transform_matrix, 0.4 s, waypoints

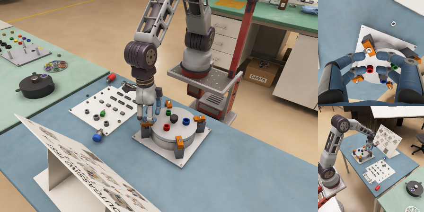R 814 108 111, -5 13 -99, -93 -36 0, 21, tips 18 -19 131, 18 18 131, -18 18 130, -18 -18 131. Base. Camera 1277 474 665, -62 -45 -64, -60 80 2
matrix: 0.361 -0.931 -0.048 0.814 -0.923 -0.364 0.125 0.108 -0.134 -0.001 -0.991 0.111; gripper: 0.021; thumb: 0.018 -0.019 0.131; index: 0.018 0.018 0.131; middle: -0.018 0.018 0.130; ring: -0.018 -0.018 0.131
base: 0.000 0.000 0.000

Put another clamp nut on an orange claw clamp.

matrix: 0.896 -0.421 -0.141 0.784 -0.416 -0.907 0.067 0.070 -0.156 -0.001 -0.988 0.111; thumb: 0.018 -0.018 0.131; middle: -0.018 0.019 0.130; ring: -0.018 -0.019 0.130
